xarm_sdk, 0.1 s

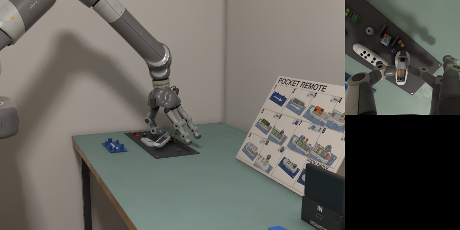R 666 87 47, 13 6 -99, 53 -85 2, 25, tips 0 -26 158, 30 108 170, 0 22 160, -30 108 170. Camera 79 -1279 404, 40 90 -19, 91 -41 -1
arm.set_servo_cartesian([665.9, 87.3, 47.3, 178.7, -8.0, 32.3])
arm.set_gripper_position(141)
arm.move_thumb(0.0, -26.3, 158.5)
arm.move_index(30.3, 107.9, 170.1)
arm.move_middle(0.0, 22.2, 160.5)
arm.move_ring(-30.3, 107.9, 170.1)

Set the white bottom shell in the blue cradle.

arm.set_servo_cartesian([653.1, 92.4, 49.2, 179.2, -7.8, 50.3])
arm.set_gripper_position(60)
arm.move_thumb(0.0, -23.2, 157.0)
arm.move_index(30.3, 105.7, 171.2)
arm.move_middle(0.0, 16.8, 158.0)
arm.move_ring(-30.3, 105.7, 171.2)
